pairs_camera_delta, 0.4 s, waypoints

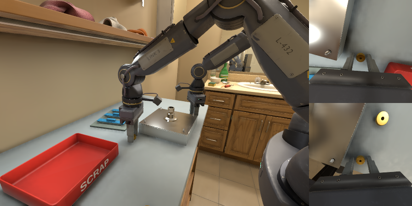R 194 67 718, -3 95 31, -9 -31 95, 36. L -80 121 533, -4 95 32, -21 30 -93, 36. Base. Camera 301, 3 -95 -31

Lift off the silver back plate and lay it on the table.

R: position x=-8 y=-49 z=-39 rotation rx=+0.0 ry=+1.2 rz=+0.5 | L: position x=+0 y=+0 z=+0
